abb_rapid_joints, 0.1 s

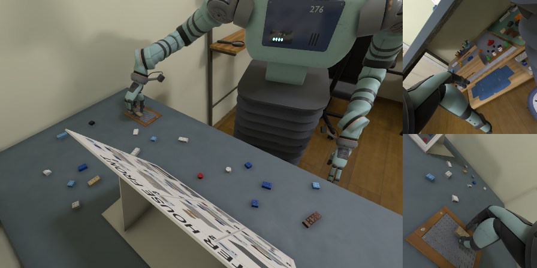R joints -30 49 25 121 63 -68 40, 300 -505 826, 0 0 -100, 96 -29 0, 10, tips 13 24 104, 13 56 106, 6 37 61. L joints -41 19 -17 118 2 -37 31, 174 250 641, 0 0 -100, -100 0 0, 81, tips 13 10 103, 18 -89 104, 3 -90 105. Torso joints 243. Base. Camera 777 -2 1286, -66 -31 -68, -40 92 -4
T_ROB_R: MoveAbsJ [-29.5,48.9,25.1,121.1,62.6,-67.6,39.7], vmax, fine, tool0;
T_ROB_R: g_MoveTo 9.8;
T_ROB_R: Set_thumb [12.9,23.6,104.3];
T_ROB_R: Set_index [13.1,55.6,105.6];
T_ROB_R: Set_middle [5.7,36.5,61.0];
T_ROB_L: MoveAbsJ [-41.1,19.3,-16.5,118.5,1.8,-37.0,31.2], vmax, fine, tool0;
T_ROB_L: g_MoveTo 80.6;
T_ROB_L: Set_thumb [12.7,10.3,103.3];
T_ROB_L: Set_index [17.8,-89.0,104.3];
T_ROB_L: Set_middle [3.5,-89.5,105.3];
Set_torso [243.5];
Set_base [0.0,0.0,0.0];

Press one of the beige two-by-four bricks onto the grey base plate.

T_ROB_R: MoveAbsJ [-30.3,49.2,25.8,122.0,63.2,-67.9,40.0], vmax, fine, tool0;
T_ROB_R: g_MoveTo 10.5;
T_ROB_R: Set_thumb [12.9,22.9,104.3];
T_ROB_R: Set_index [13.1,55.5,105.6];
T_ROB_R: Set_middle [5.7,36.6,62.4];
Set_base [-0.1,0.0,0.0];
